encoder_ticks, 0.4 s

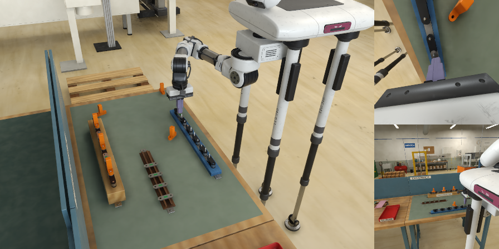R joints 75 93 -75 140 -77 97 -25, 542 -28 929, 1 0 -100, 100 1 1, 0. Torso joints 588. Base. Camera 997 1178 1738, -31 -76 -57, -93 37 1
2906,3106,1199,3639,1177,3154,1764,0,588,0,0,2048

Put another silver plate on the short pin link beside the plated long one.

2731,3175,1198,3510,1212,3138,1601,14,587,0,0,2048
